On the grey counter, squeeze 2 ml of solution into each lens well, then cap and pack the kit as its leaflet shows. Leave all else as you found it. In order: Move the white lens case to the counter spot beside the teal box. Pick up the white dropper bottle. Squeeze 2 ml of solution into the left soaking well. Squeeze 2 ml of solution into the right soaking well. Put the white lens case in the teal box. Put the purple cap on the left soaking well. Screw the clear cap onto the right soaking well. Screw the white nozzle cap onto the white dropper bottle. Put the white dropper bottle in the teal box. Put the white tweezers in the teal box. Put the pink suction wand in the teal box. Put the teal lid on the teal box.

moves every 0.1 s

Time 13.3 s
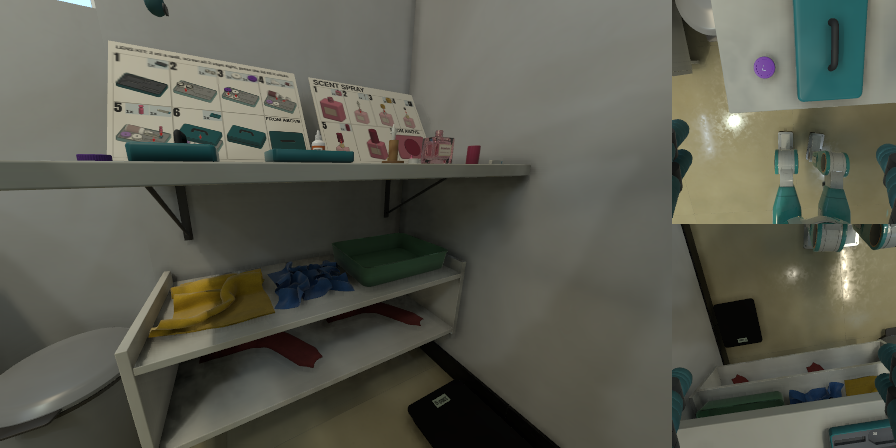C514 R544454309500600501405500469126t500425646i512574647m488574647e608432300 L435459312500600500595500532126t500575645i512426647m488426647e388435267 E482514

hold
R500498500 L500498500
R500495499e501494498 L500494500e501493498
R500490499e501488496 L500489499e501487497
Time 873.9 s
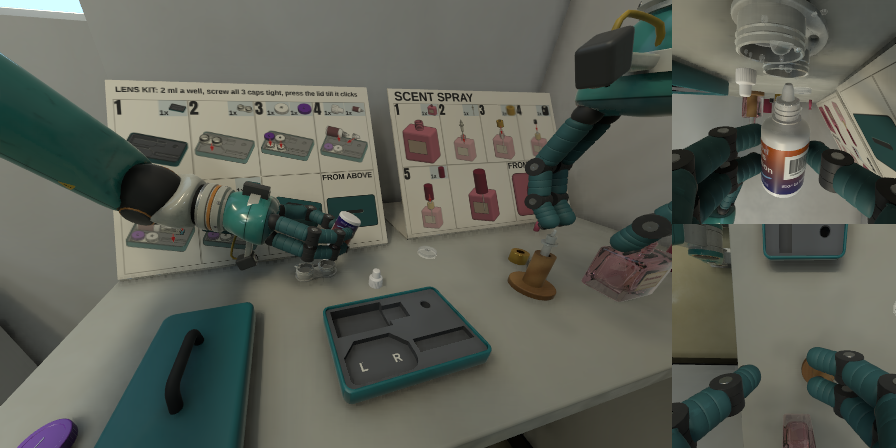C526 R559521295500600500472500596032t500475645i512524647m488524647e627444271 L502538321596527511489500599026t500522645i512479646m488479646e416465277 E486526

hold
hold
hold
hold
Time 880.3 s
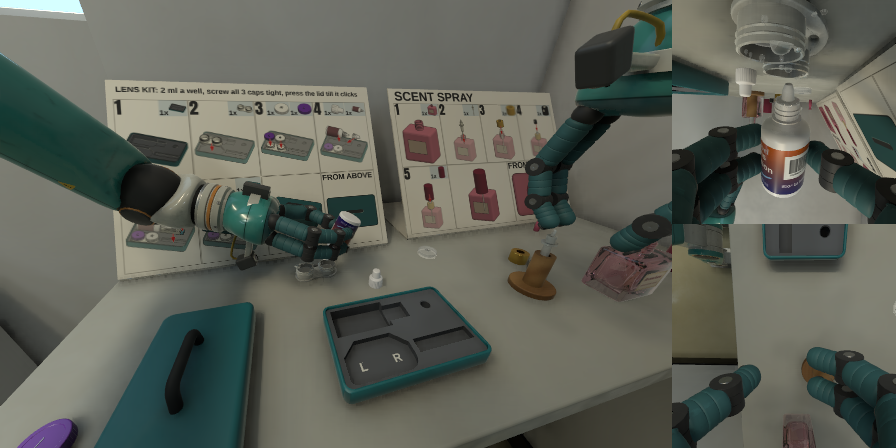C526 R559521295500600500472500596032t500475645i512524647m488524647e627444271 L502538321596527511489500599026t500522645i512479646m488479646e416465277 E486526

hold
hold
hold
hold
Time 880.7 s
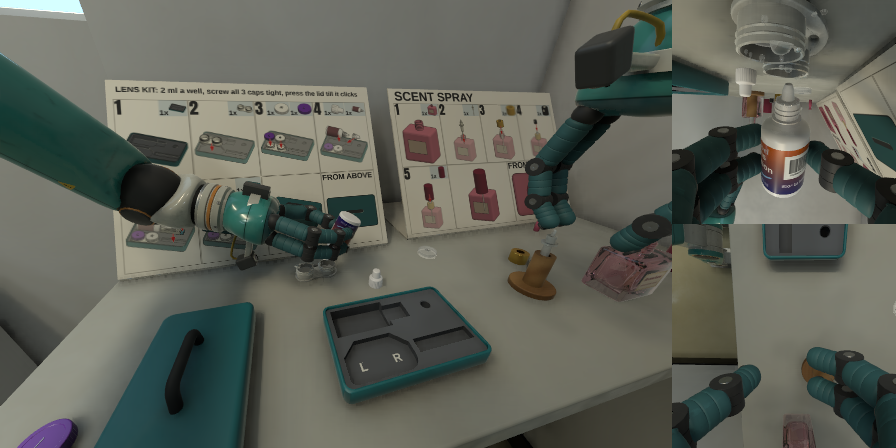C526 R559521295500600500472500596032t500475645i512524647m488524647e627444271 L502538321596527511489500599026t500522645i512479646m488479646e416465277 E486526

hold
hold
hold
hold
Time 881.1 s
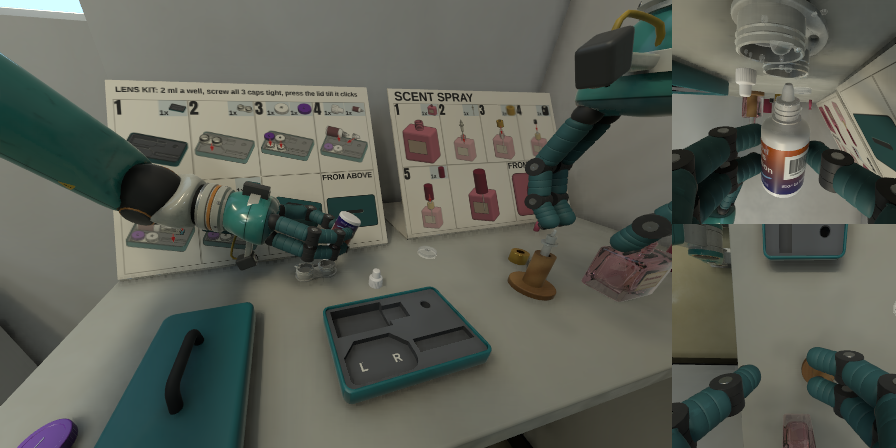C526 R559521295500600500472500596032t500475645i512524647m488524647e627444271 L502538321596527511489500599026t500522645i512479646m488479646e416465277 E486526

hold
hold
hold
hold
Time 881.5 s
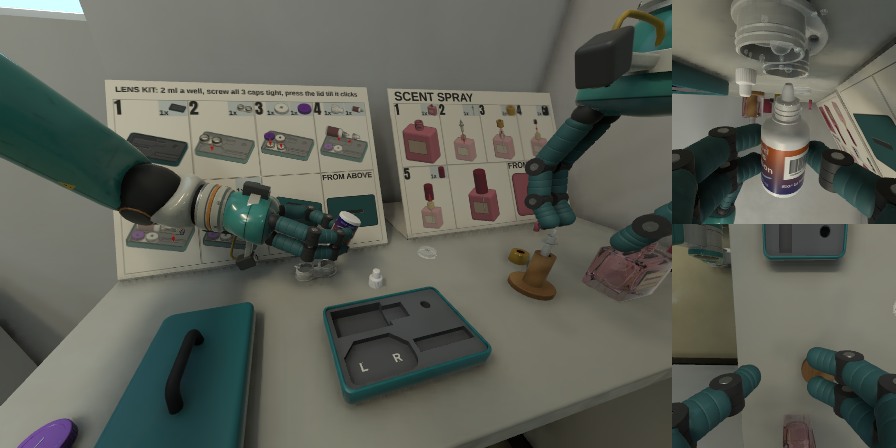C526 R559521295500600500472500596032t500475645i512524647m488524647e627444271 L502538321596527511489500599026t500522645i512479646m488479646e416465277 E486526

hold
hold
hold
hold
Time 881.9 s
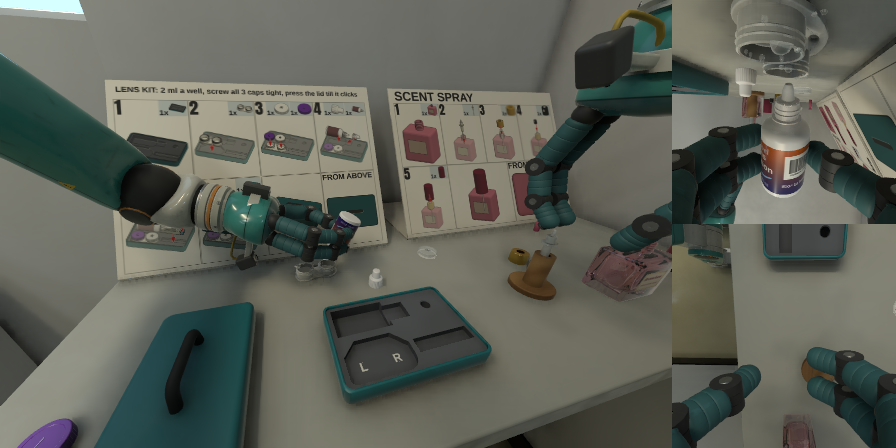C526 R559521295500600500472500596032t500475645i512524647m488524647e627444271 L502538321596527511489500599026t500522645i512479646m488479646e416465277 E486526

hold
hold
hold
hold
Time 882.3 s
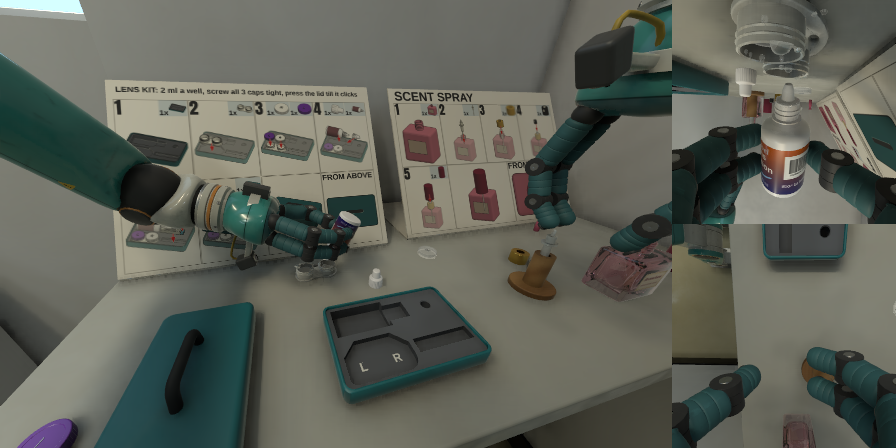C526 R559521295500600500472500596032t500475645i512524647m488524647e627444271 L502538321596527511489500599026t500522645i512479646m488479646e416465277 E486526

hold
hold
hold
hold
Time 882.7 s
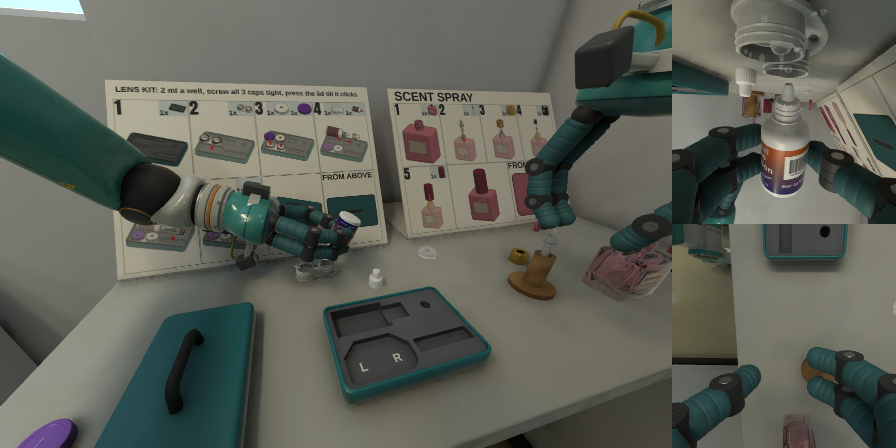C526 R559521295500600500472500596032t500475645i512524647m488524647e627444271 L502538321596527511489500599026t500522645i512479646m488479646e416465277 E486526

hold
hold
hold
hold
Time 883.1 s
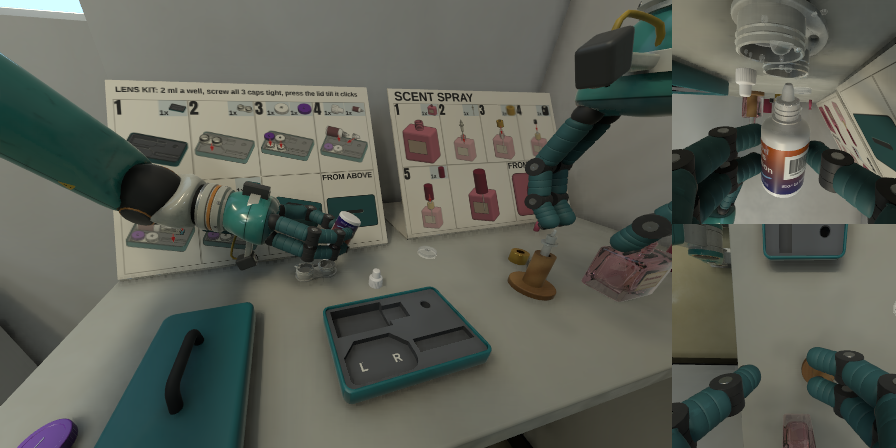C526 R559521295500600500472500596032t500475645i512524647m488524647e627444271 L502538321596527511489500599026t500522645i512479646m488479646e416465277 E486526

hold
hold
hold
hold
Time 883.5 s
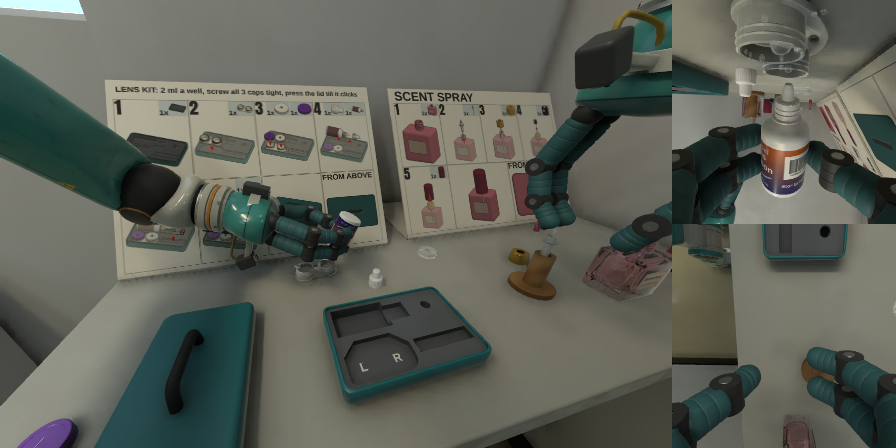C526 R559521295500600500472500596032t500475645i512524647m488524647e627444271 L502538321596527511489500599026t500522645i512479646m488479646e416465277 E486526

hold
hold
hold
hold
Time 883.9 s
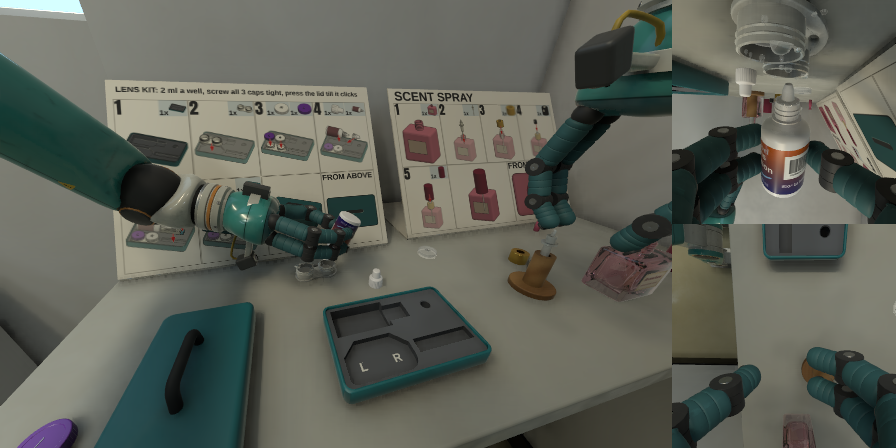C526 R559521295500600500472500596032t500475645i512524647m488524647e627444271 L502538321596527511489500599026t500522645i512479646m488479646e416465277 E486526

hold
hold
hold
hold
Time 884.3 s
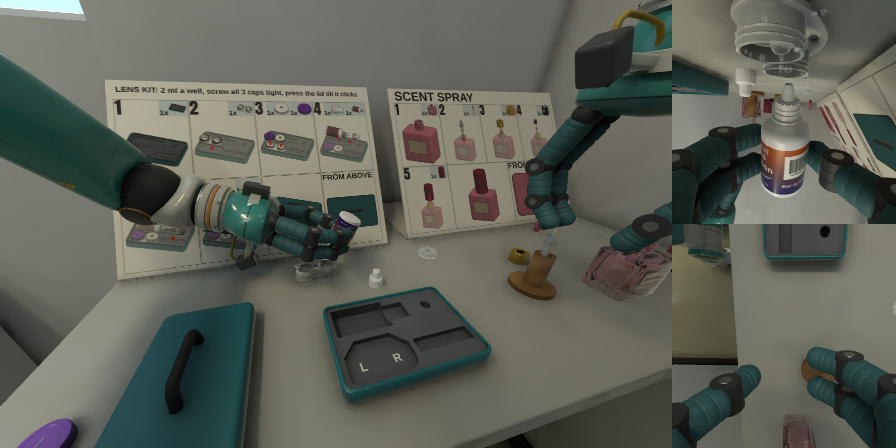C526 R559521295500600500472500596032t500475645i512524647m488524647e627444271 L502538321596527511489500599026t500522645i512479646m488479646e416465277 E486526

hold
hold
hold
hold
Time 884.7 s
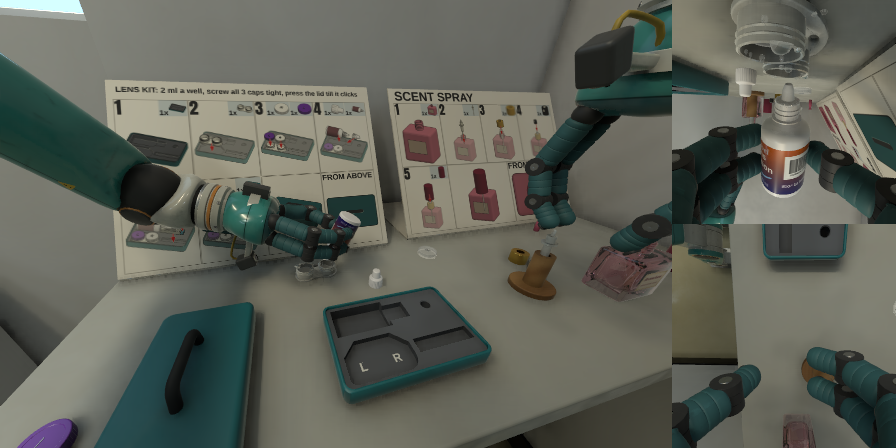C526 R559521295500600500472500596032t500475645i512524647m488524647e627444271 L502538321596527511489500599026t500522645i512479646m488479646e416465277 E486526

hold
hold
hold
Lt500488496m500511496
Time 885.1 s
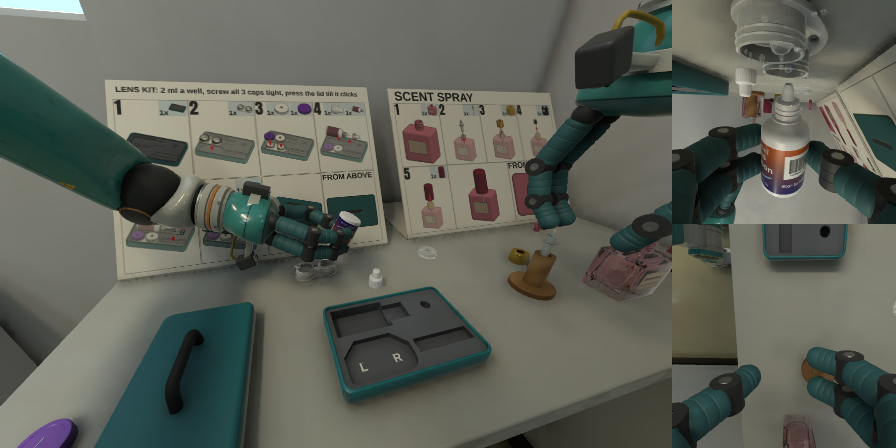C526 R559521295500600500472500596032t500475645i512524647m488524647e627444271 L502538321596527511489500599026t500522645i512479646m488479646e416465277 E486526

hold
hold
hold
hold
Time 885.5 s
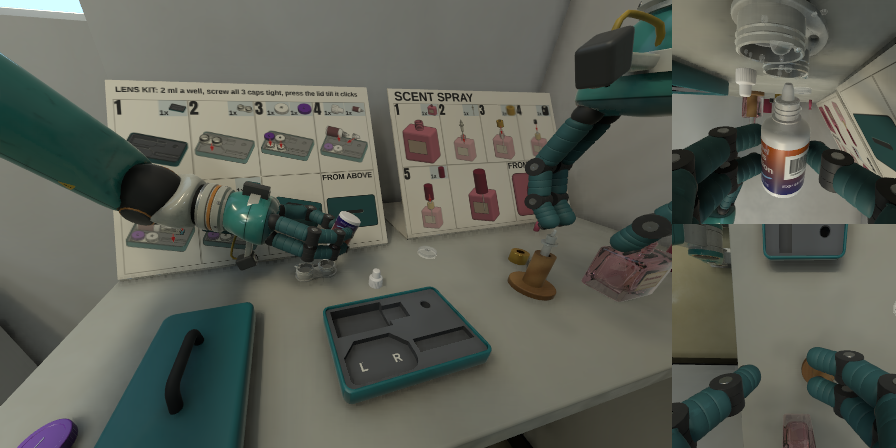C526 R559521295500600500472500596032t500475645i512524647m488524647e627444271 L502538321596527511489500599026t500522645i512479646m488479646e416465277 E486526

hold
hold
hold
hold
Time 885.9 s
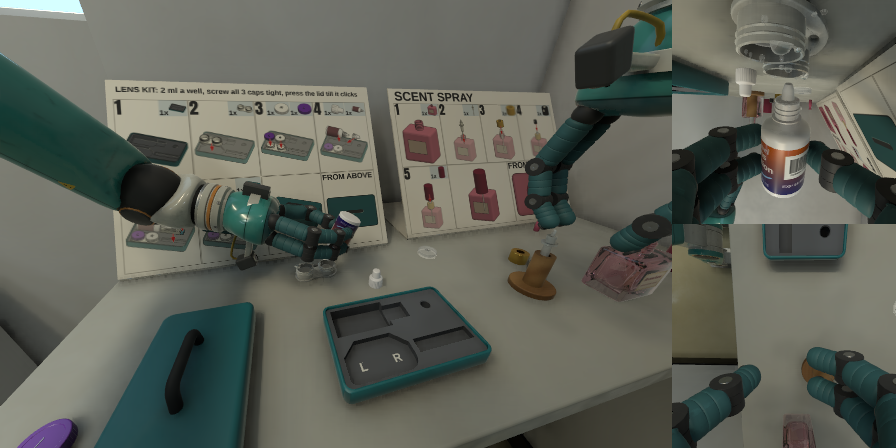C526 R559521295500600500472500596032t500475645i512524647m488524647e627444271 L502538321596527511489500599026t500522645i512479646m488479646e416465277 E486526

hold
hold
hold
hold
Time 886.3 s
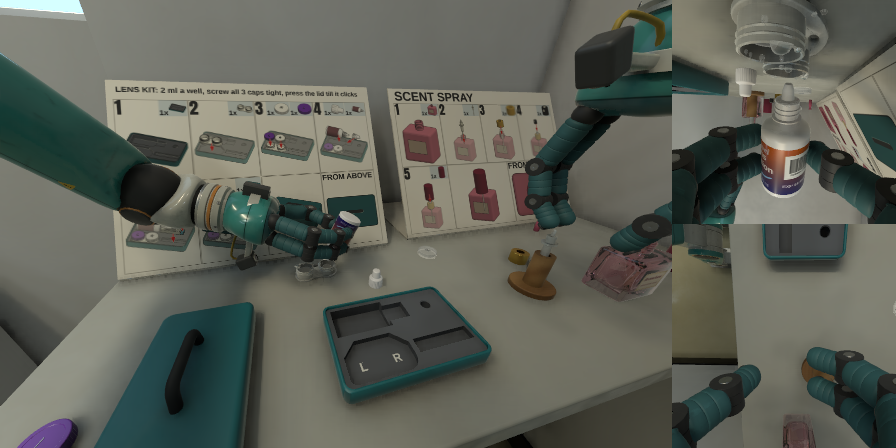C526 R559521295500600500472500596032t500475645i512524647m488524647e627444271 L502538321596527511489500599026t500522645i512479646m488479646e416465277 E486526

hold
hold
hold
hold
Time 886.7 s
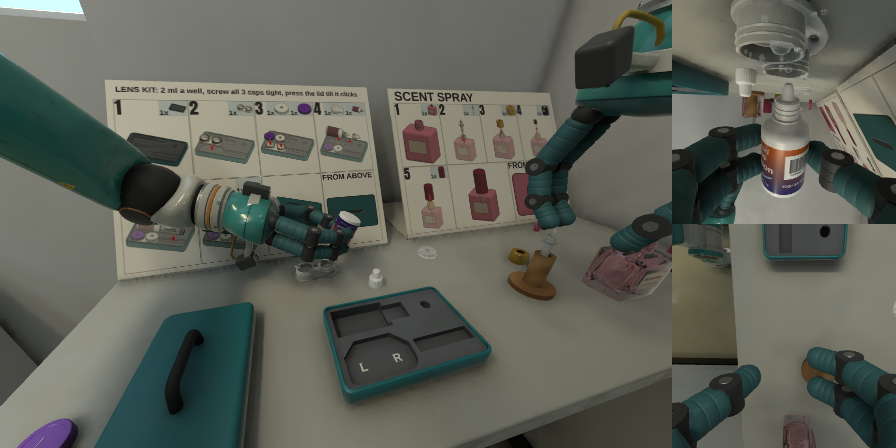C526 R559521295500600500472500596032t500475645i512524647m488524647e627444271 L502538321596527511489500599026t500522645i512479646m488479646e416465277 E486526

hold
hold
hold
hold
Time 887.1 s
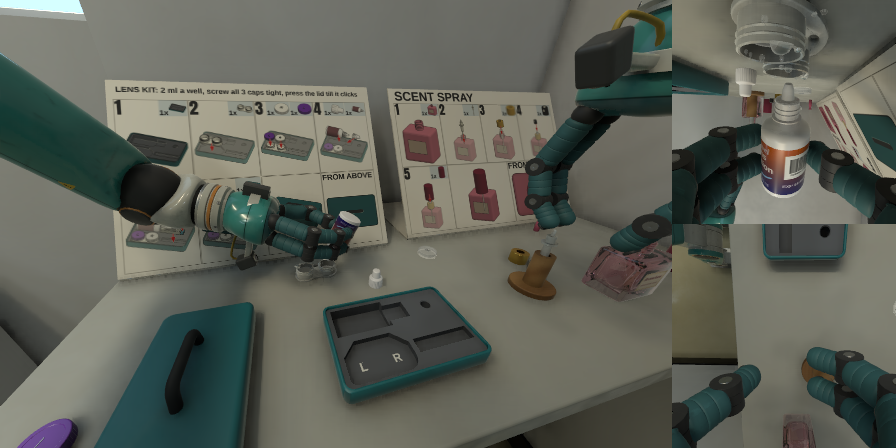C526 R559521295500600500472500596032t500475645i512524647m488524647e627444271 L502538321596527511489500599026t500522645i512479646m488479646e416465277 E486526

hold
hold
hold
hold
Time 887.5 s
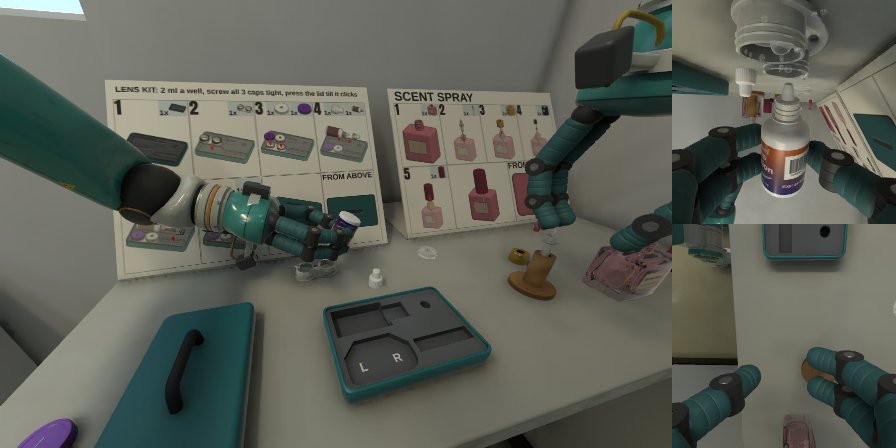C526 R559521295500600500472500596032t500475645i512524647m488524647e627444271 L502538321596527511489500599026t500522645i512479646m488479646e416465277 E486526

hold
hold
hold
hold
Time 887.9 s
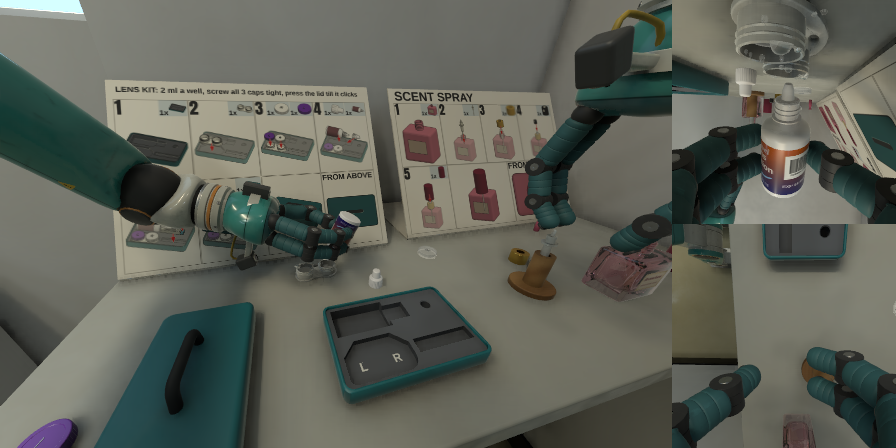C526 R559521295500600500472500596032t500475645i512524647m488524647e627444271 L502538321596527511489500599026t500522645i512479646m488479646e416465277 E486526

hold
hold
hold
hold
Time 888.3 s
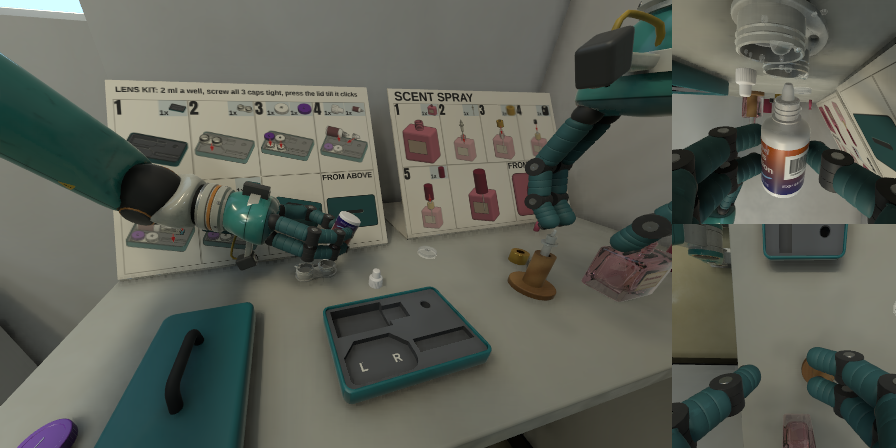C526 R559521295500600500472500596032t500475645i512524647m488524647e627444271 L502538321596527511489500599026t500522645i512479646m488479646e416465277 E486526

hold
hold
hold
hold
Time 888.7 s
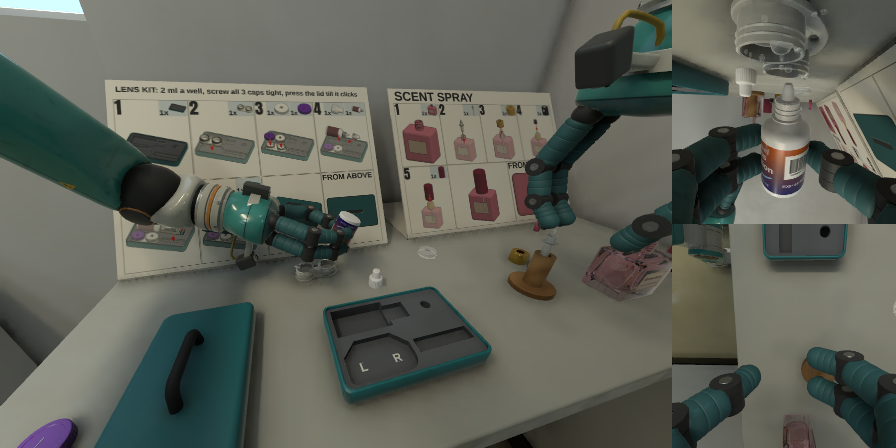C526 R559521295500600500472500596032t500475645i512524647m488524647e627444271 L502538321596527511489500599026t500522645i512479646m488479646e416465277 E486526

hold
hold
hold
hold
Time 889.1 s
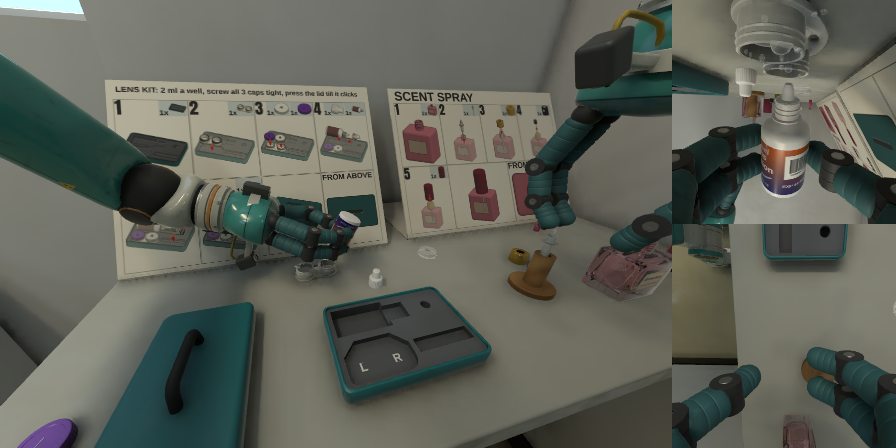C526 R559521295500600500472500596032t500475645i512524647m488524647e627444271 L502538321596527511489500599026t500522645i512479646m488479646e416465277 E486526

hold
hold
hold
hold
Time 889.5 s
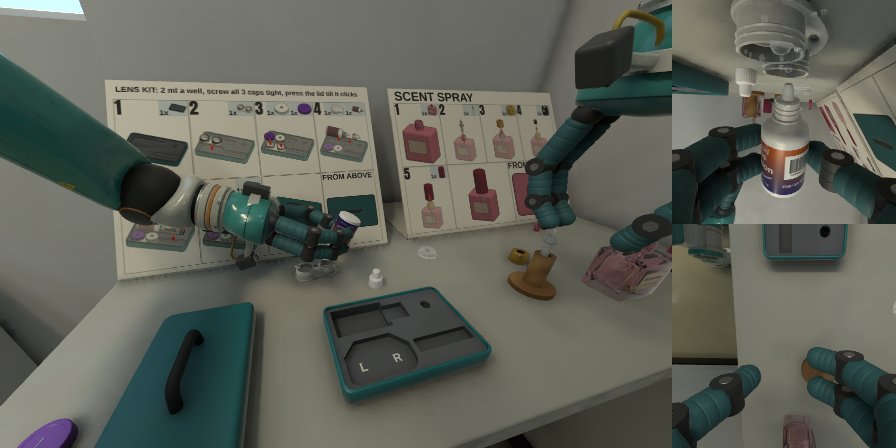C526 R559521295500600500472500596032t500475645i512524647m488524647e627444271 L502538321596527511489500599026t500522645i512479646m488479646e416465277 E486526

hold
hold
hold
Lm500510497
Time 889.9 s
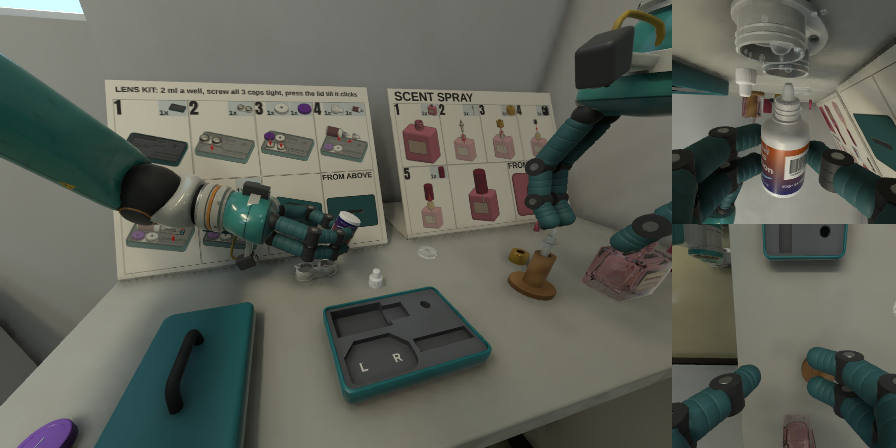C526 R559521295500600500472500596032t500475645i512524647m488524647e627444271 L502538321596527511489500599026t500522645i512479646m488479646e416465277 E486526

hold
hold
hold
hold
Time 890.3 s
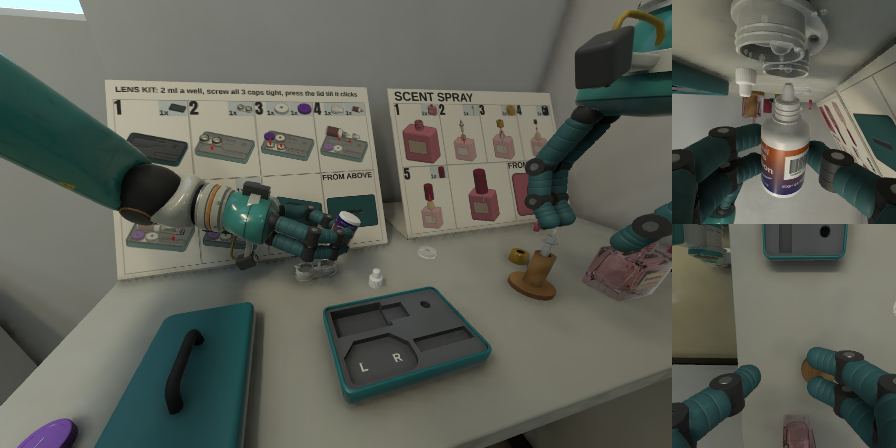C526 R559521295500600500472500596032t500475645i512524647m488524647e627444271 L502538321596527511489500599026t500522645i512479646m488479646e416465277 E486526

hold
hold
hold
hold
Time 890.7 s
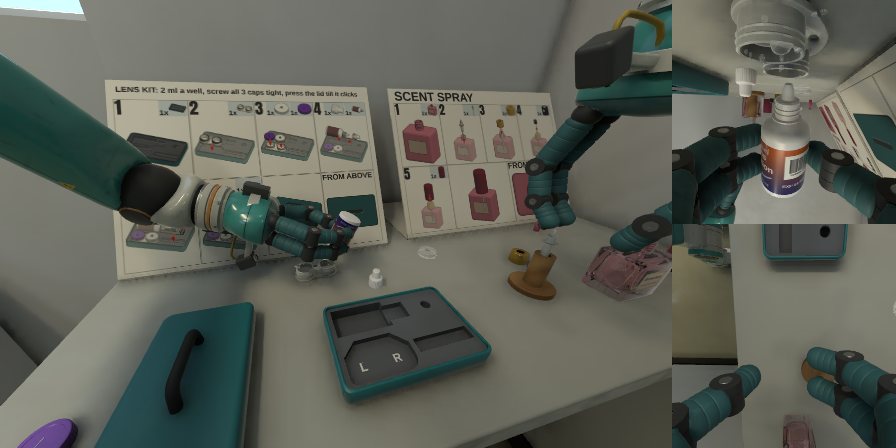C526 R559521295500600500472500596032t500475645i512524647m488524647e627444271 L502538321596527511489500599026t500522645i512479646m488479646e416465277 E486526

hold
hold
hold
hold
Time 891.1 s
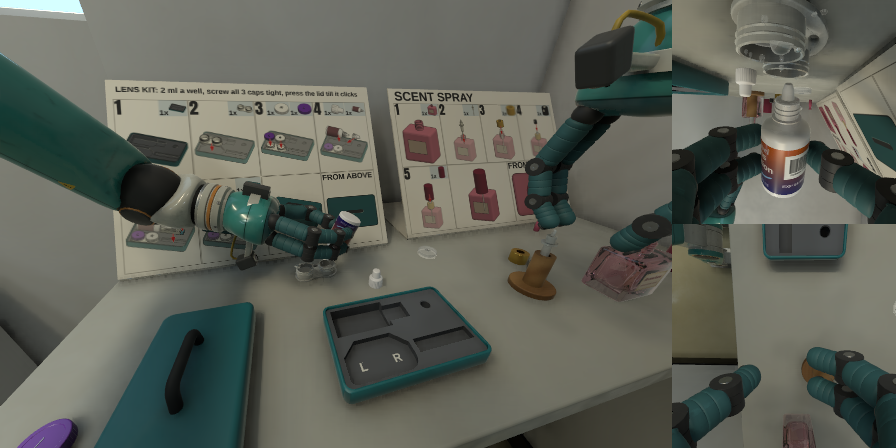C526 R559521295500600500472500596032t500475645i512524647m488524647e627444271 L502538321596527511489500599026t500522645i512479646m488479646e416465277 E486526

hold
hold
hold
hold
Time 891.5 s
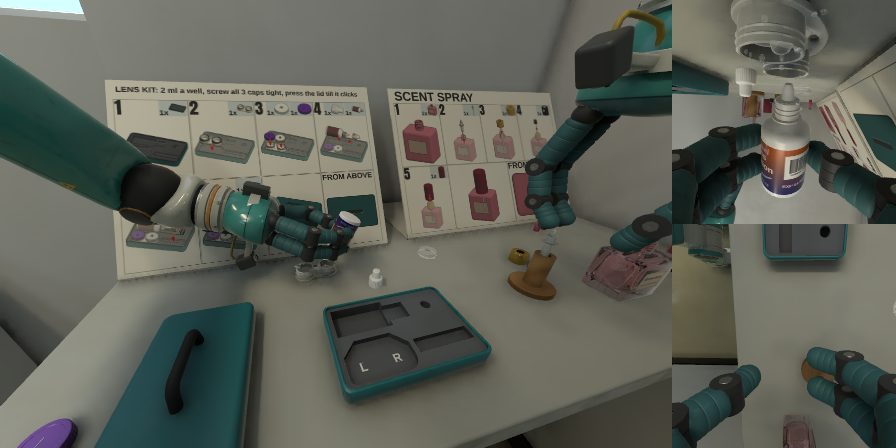C526 R559521295500600500472500596032t500475645i512524647m488524647e627444271 L502538321596527511489500599026t500522645i512479646m488479646e416465277 E486526

hold
hold
hold
hold
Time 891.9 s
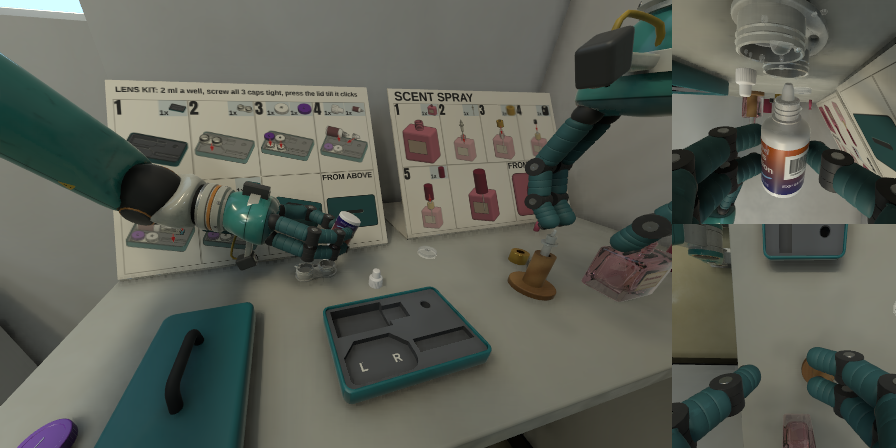C526 R559521295500600500472500596032t500475645i512524647m488524647e627444271 L502538321596527511489500599026t500522645i512479646m488479646e416465277 E486526

hold
hold
hold
hold
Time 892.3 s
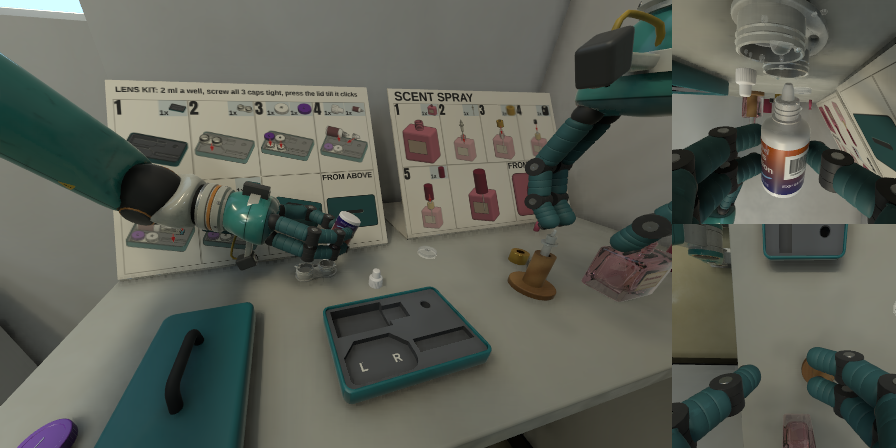C526 R559521295500600500472500596032t500475645i512524647m488524647e627444271 L502538321596527511489500599026t500522645i512479646m488479646e416465277 E486526

hold
hold
hold
hold
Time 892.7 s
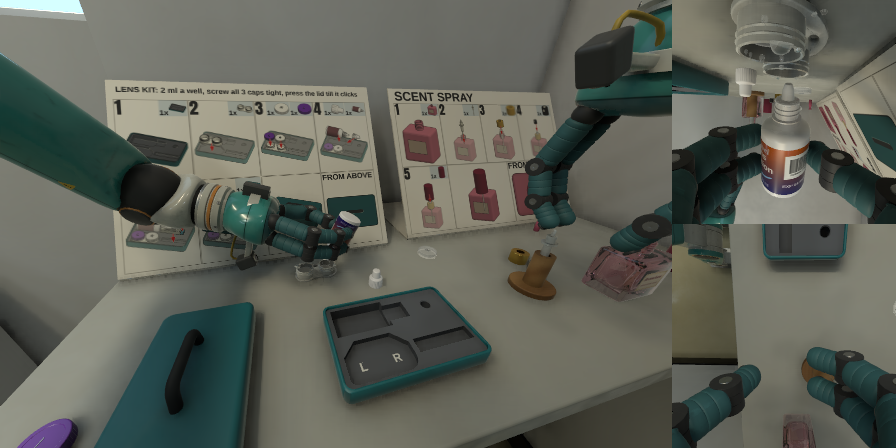C526 R559521295500600500472500596032t500475645i512524647m488524647e627444271 L502538321596527511489500599026t500522645i512479646m488479646e416465277 E486526

hold
hold
hold
hold
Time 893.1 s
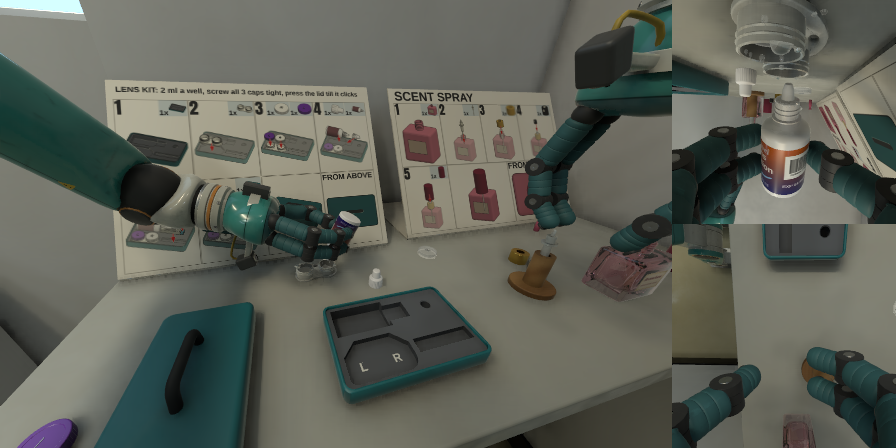C526 R559521295500600500472500596032t500475645i512524647m488524647e627444271 L502538321596527511489500599026t500522645i512479646m488479646e416465277 E486526

hold
hold
hold
hold
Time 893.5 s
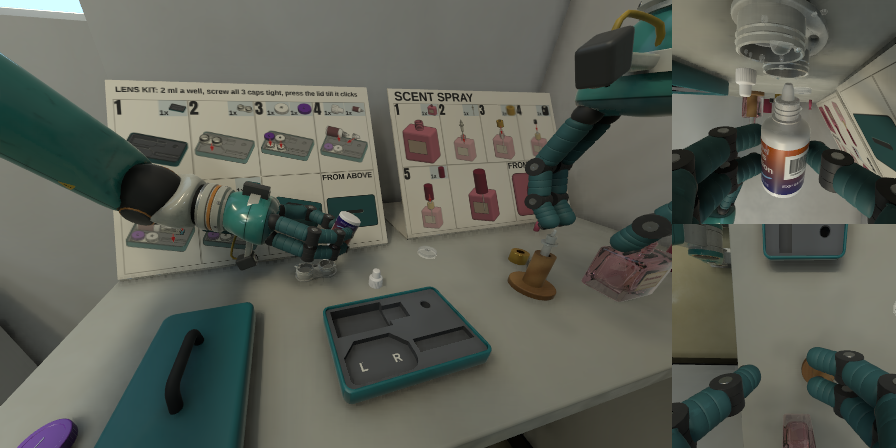C526 R559521295500600500472500596032t500475645i512524647m488524647e627444271 L502538321596527511489500599026t500522645i512479646m488479646e416465277 E486526

hold
hold
hold
hold
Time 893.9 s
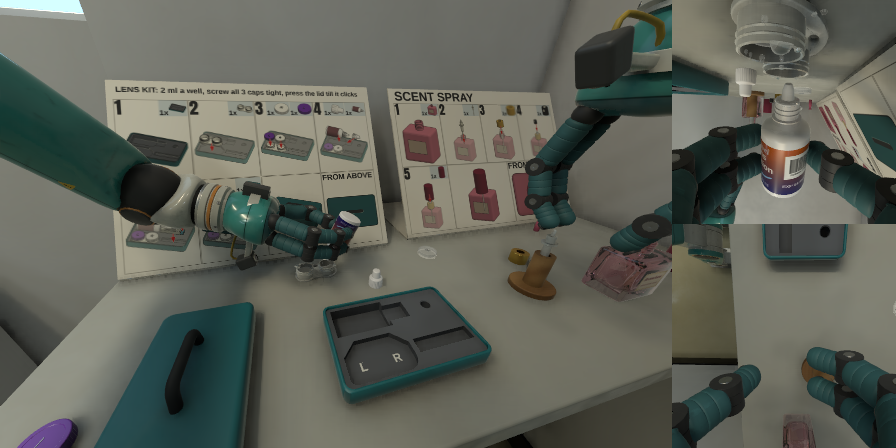C526 R559521295500600500472500596032t500475645i512524647m488524647e627444271 L502538321596527511489500599026t500522645i512479646m488479646e416465277 E486526

hold
hold
hold
hold
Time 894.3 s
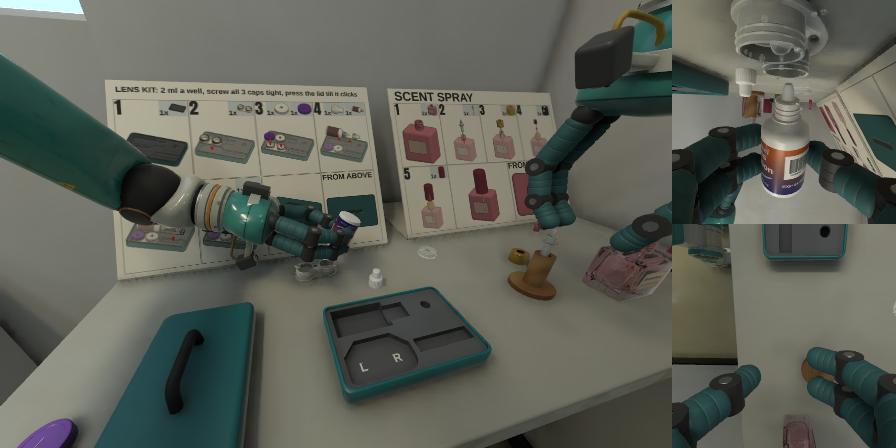C526 R559521295500600500472500596032t500475645i512524647m488524647e627444271 L502538321596527511489500599026t500522645i512479646m488479646e416465277 E486526

hold
hold
hold
hold
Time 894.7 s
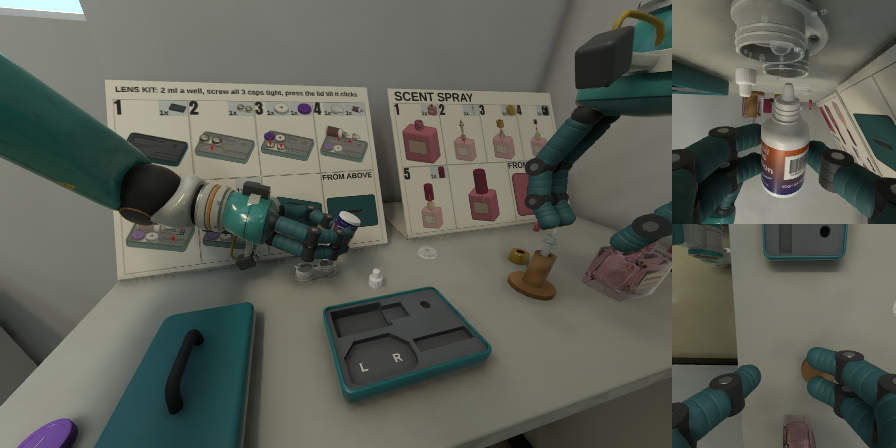C526 R559521295500600500472500596032t500475645i512524647m488524647e627444271 L502538321596527511489500599026t500522645i512479646m488479646e416465277 E486526

hold
hold
hold
hold
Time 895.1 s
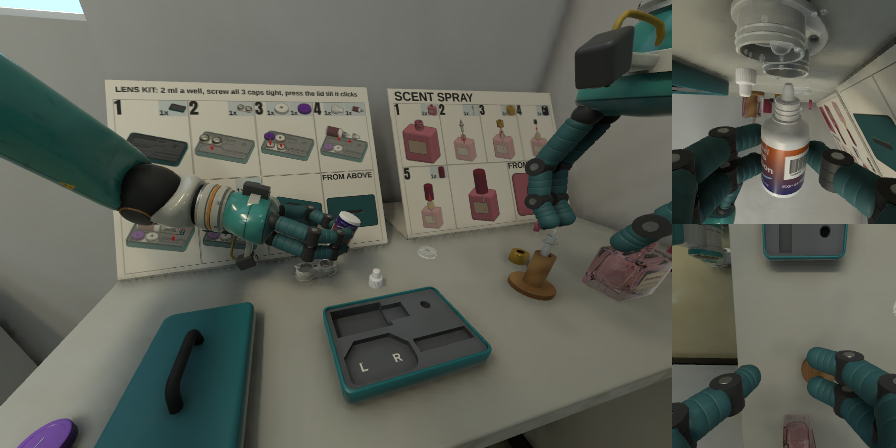C526 R559521295500600500472500596032t500475645i512524647m488524647e627444271 L502538321596527511489500599026t500522645i512479646m488479646e416465277 E486526

hold
hold
hold
hold
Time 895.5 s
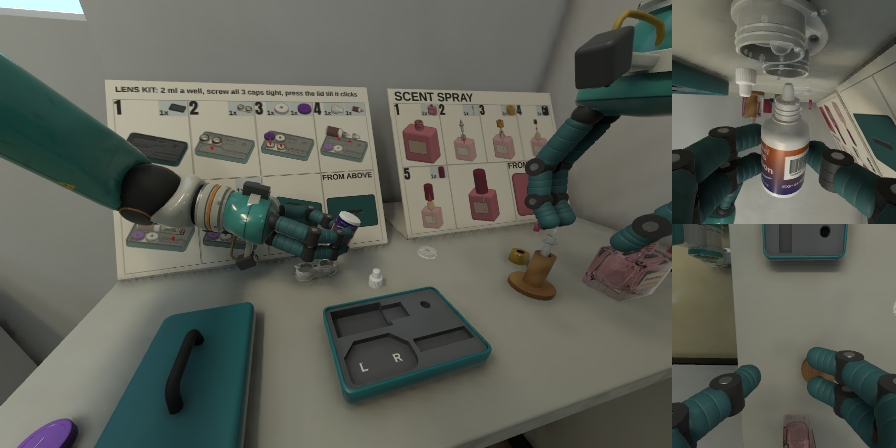C526 R559521295500600500472500596032t500475645i512524647m488524647e627444271 L502538321596527511489500599026t500522645i512479646m488479646e416465277 E486526

hold
hold
hold
hold
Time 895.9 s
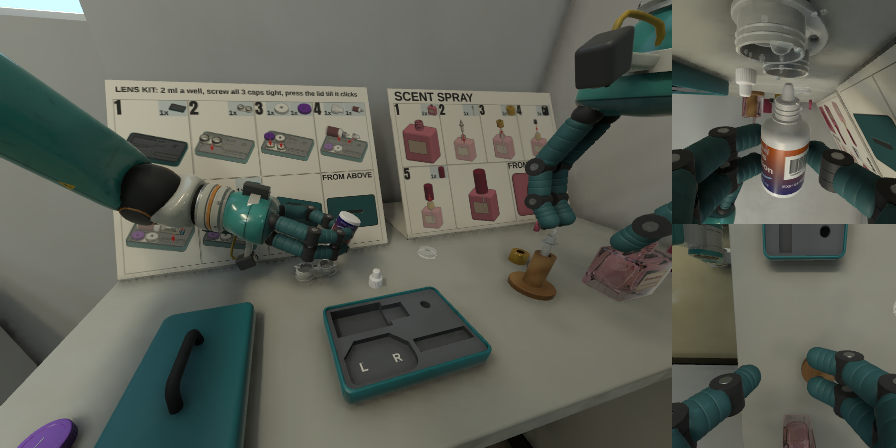C526 R559521295500600500472500596032t500475645i512524647m488524647e627444271 L502538321596527511489500599026t500522645i512479646m488479646e416465277 E486526

hold
hold
hold
hold
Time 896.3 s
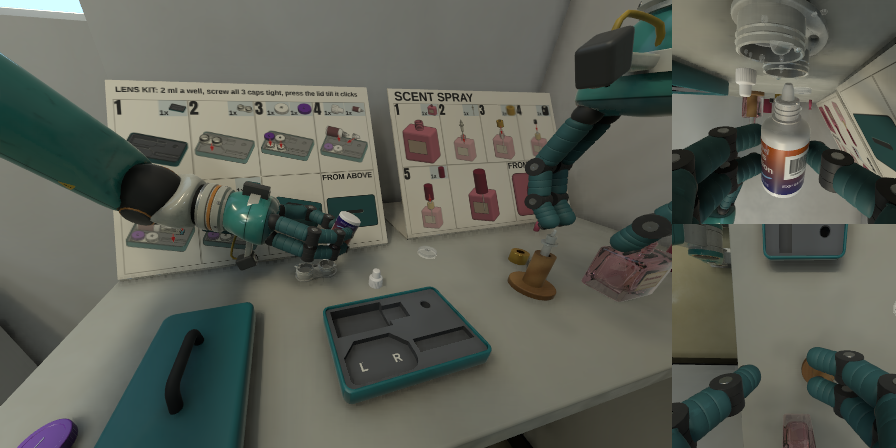C526 R559521295500600500472500596032t500475645i512524647m488524647e627444271 L502538321596527511489500599026t500522645i512479646m488479646e416465277 E486526

hold
hold
hold
hold
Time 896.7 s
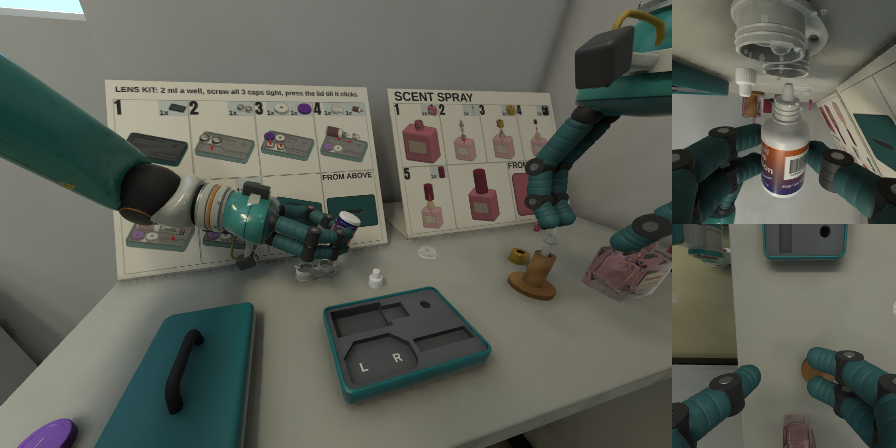C526 R559521295500600500472500596032t500475645i512524647m488524647e627444271 L502538321596527511489500599026t500522645i512479646m488479646e416465277 E486526

hold
hold
hold
hold
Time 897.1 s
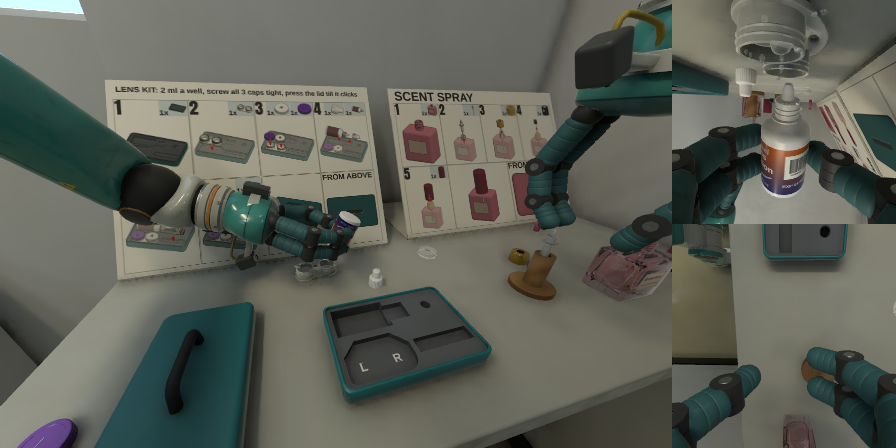C526 R559521295500600500472500596032t500475645i512524647m488524647e627444271 L502538321596527511489500599026t500522645i512479646m488479646e416465277 E486526

hold
hold
hold
hold
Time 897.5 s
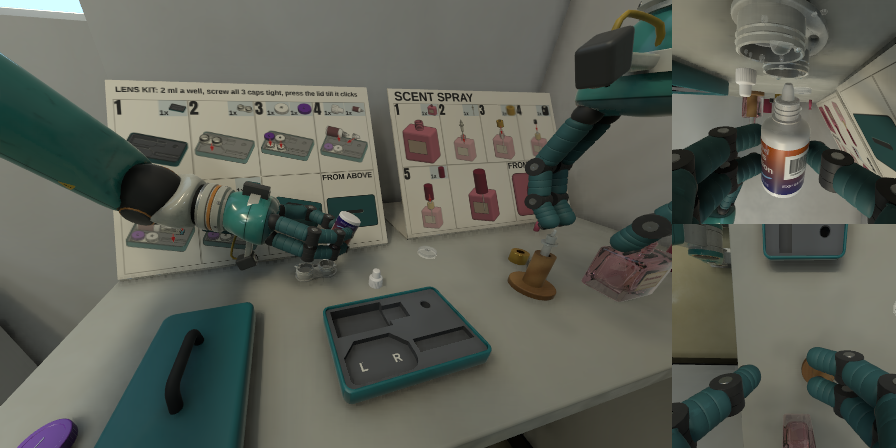C526 R559521295500600500472500596032t500475645i512524647m488524647e627444271 L502538321596527511489500599026t500522645i512479646m488479646e416465277 E486526

hold
hold
hold
hold
